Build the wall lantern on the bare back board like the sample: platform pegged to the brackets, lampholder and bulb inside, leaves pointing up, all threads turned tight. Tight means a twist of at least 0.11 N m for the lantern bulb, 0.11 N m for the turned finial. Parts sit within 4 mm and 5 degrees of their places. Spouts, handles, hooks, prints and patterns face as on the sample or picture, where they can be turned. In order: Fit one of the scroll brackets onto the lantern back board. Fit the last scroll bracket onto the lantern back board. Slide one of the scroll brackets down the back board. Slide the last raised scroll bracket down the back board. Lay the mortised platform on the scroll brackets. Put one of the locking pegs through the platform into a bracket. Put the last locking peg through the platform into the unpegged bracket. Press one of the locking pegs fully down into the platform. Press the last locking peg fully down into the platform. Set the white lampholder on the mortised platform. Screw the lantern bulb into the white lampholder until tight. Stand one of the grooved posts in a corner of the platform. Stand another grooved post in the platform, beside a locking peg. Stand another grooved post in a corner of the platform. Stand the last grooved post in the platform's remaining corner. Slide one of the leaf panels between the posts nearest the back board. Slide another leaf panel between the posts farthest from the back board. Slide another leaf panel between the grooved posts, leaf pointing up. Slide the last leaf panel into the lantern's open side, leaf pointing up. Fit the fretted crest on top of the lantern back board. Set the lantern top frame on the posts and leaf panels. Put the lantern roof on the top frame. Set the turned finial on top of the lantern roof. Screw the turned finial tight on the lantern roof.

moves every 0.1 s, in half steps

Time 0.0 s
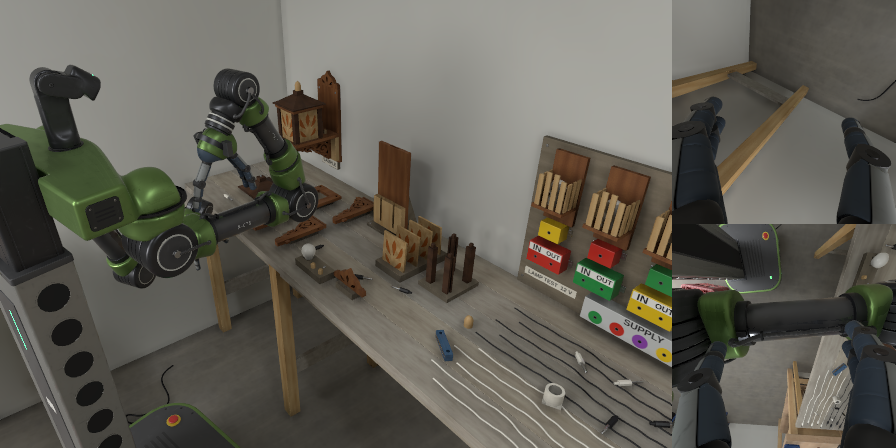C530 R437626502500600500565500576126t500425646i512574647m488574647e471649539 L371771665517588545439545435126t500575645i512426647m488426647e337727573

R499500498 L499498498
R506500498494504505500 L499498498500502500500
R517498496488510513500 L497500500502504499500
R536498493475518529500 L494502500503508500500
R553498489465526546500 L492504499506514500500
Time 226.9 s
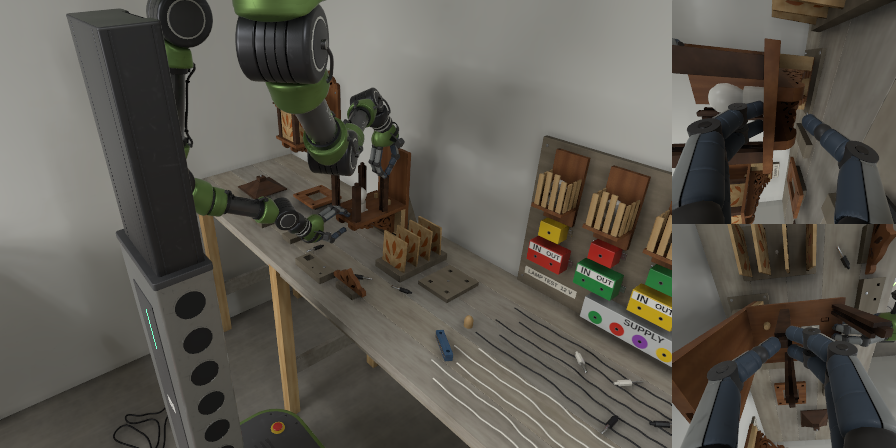C530 R535661606500600498420499440006t500488645i512511647m488511647e499607513 L503700598579514559489599491040t500529646i512472646m488472646e398629529

R502500496
hold
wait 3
Rt500504498i500496498m500496498
Rt500499500i500499500m500499500
Rt500498500i500502500m500502500
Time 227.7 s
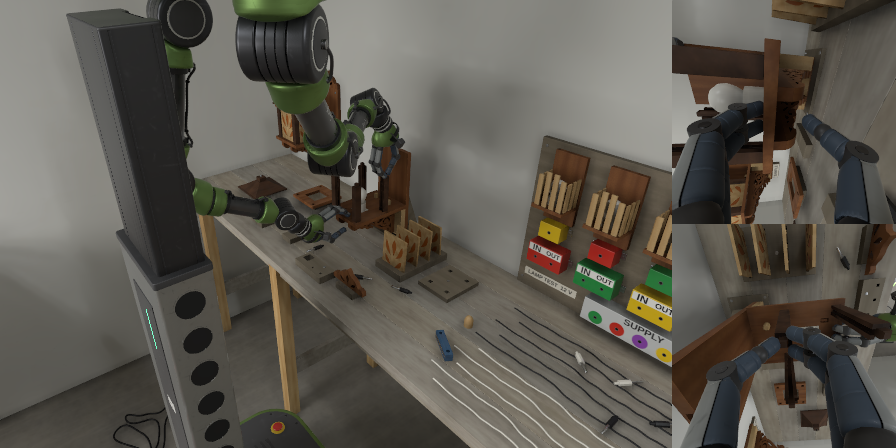C530 R535661606500600499420499440007t500487645i512511647m488511647e499607513 L503700598579514559489599491040t500529646i512472646m488472646e398629529

Rt500497500i500503500m500503500
Rt500496500i500505500m500505500
Rt500493500i500508500m500508500
Rt500495500
Ri500504499
Rm500501499
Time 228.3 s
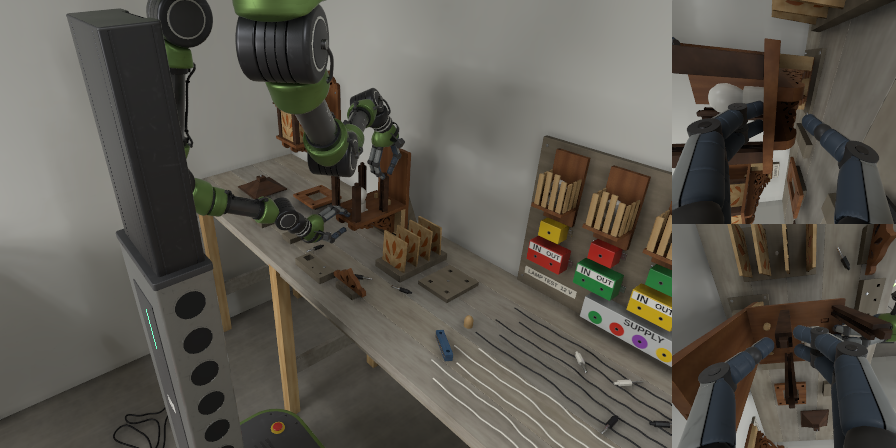C530 R535661606500600499420500440022t500480645i512519647m488519647e499608513 L503700598579514559489599491040t500529646i512472646m488472646e398629529

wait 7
R503500500500498503500
R504502502500498506500
R505502503
Li500516496
hold
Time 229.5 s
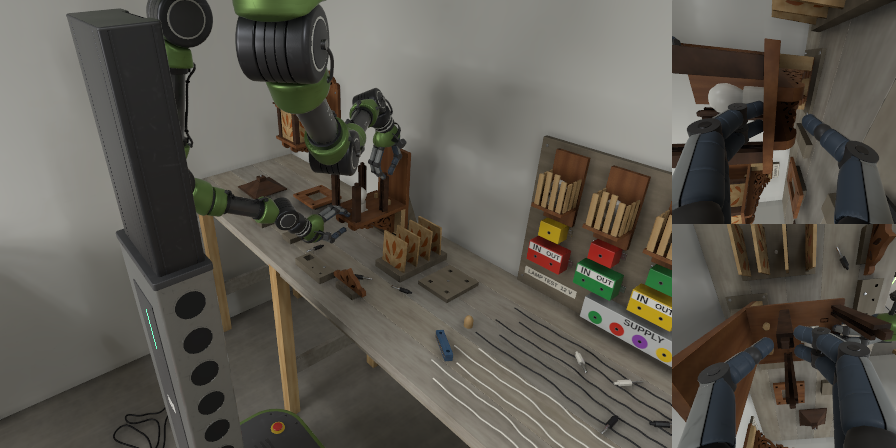C530 R535661606498600498420498440022t500480645i512519646m488519646e500607513 L503700598579514559489599491040t500529646i512472646m488472646e398629529

hold
hold
Rt500505500i500495500m500496500
hold
Rt500505500m500496500
Rt500505500i500495500m500496500
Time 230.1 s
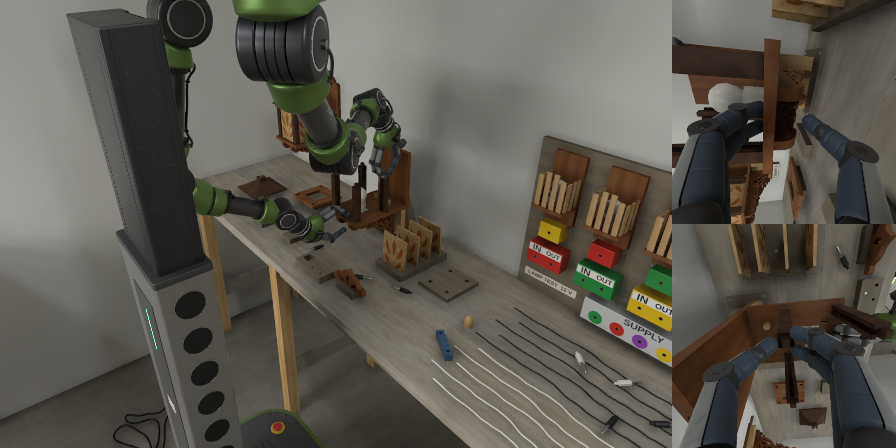C530 R536661606498600498420497440014t500484645i512515646m488515646e500607513 L503700598579514559489599491040t500529646i512472646m488472646e398629529

Rt500505500i500495500m500496500
Rt500505500i500495500m500496500
Rt500505500i500501500m500496500
R502500499t500500499m500495500
Rt500503499i500497499m500498499
Rt500506497i500494498m500495498 Lm500517497
Rt500509496i500491497m500494497
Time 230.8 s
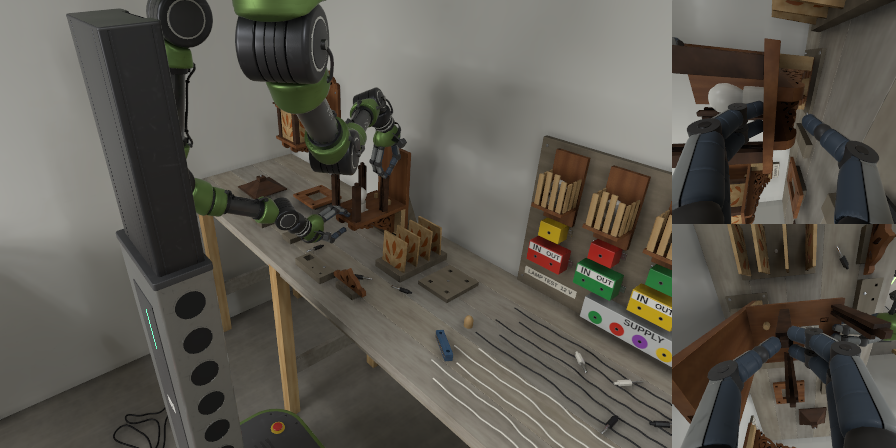C530 R536661606498600498420497440006t500489645i512512647m488512647e500607513 L502700598579514559489599491040t500529646i512472647m488472647e398629529

Rt500509496
Rm500493497 Li500517496m500517496
hold
hold
R499500498
R495500497
Lm500517495
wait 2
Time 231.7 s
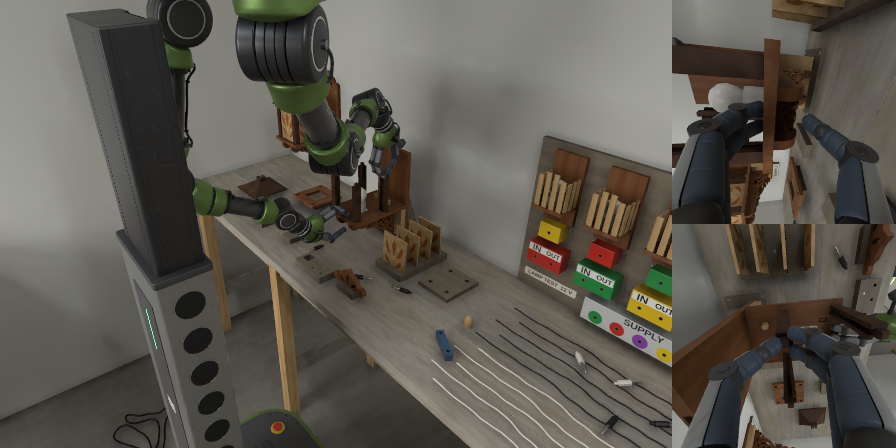C530 R535661606498600498420497440006t500489645i512512647m488512647e500607513 L503700598579514559489599491040t500529646i512472647m488472647e398629529

hold
Rt500506498i500494498m500495498
Rt500502499i500498499m500498499
Rt500499500i500501500m500501500
Rt500498500i500502500m500502500
R500500500500502500500t500496500i500504500m500504500
Rt500495500i500505500m500505500
Rt500493500i500505500m500505500
hold
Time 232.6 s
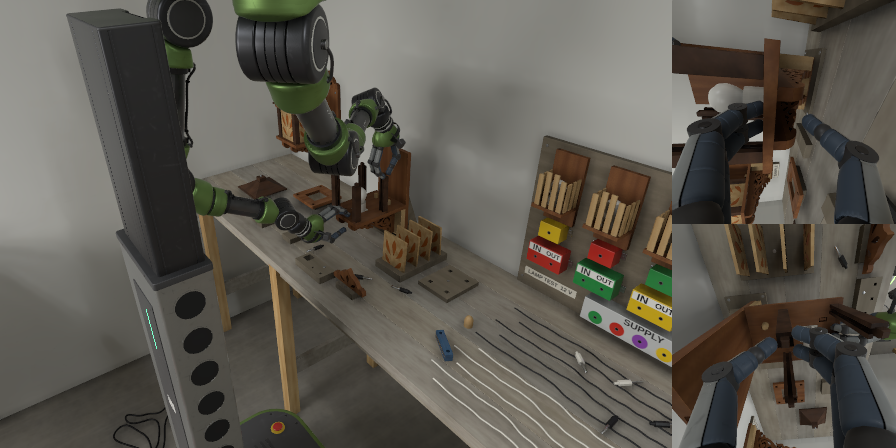C530 R535661606498600498420497440016t500484645i512517647m488517647e500607513 L503700598579514559489599491040t500529646i512472647m488472647e398629529

hold
hold
Lm500517495
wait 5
R502500499502500499500
R502500499503498497500
hold
R502500499503500497500
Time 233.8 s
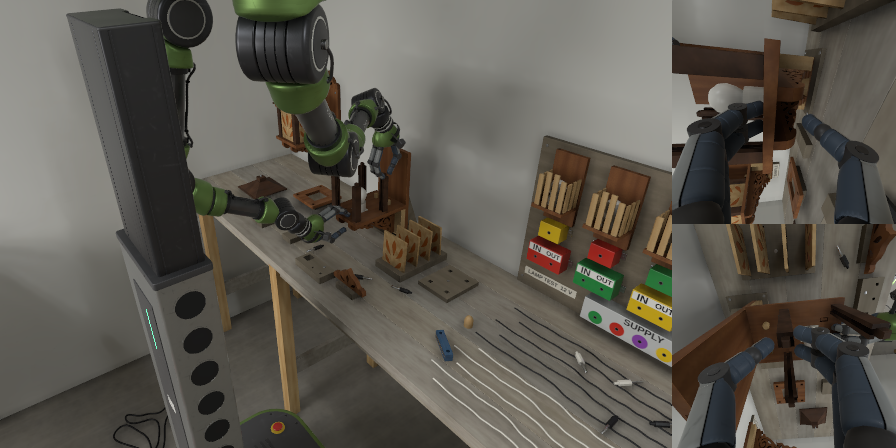C530 R535661606499600499420499440021t500480645i512519647m488519647e499608512 L503700598579514559489599491040t500529646i512472647m488472646e398629529

R502500499502500499500
hold
hold
Rt500504501i500495500m500494500
hold
Rt500505500i500495500
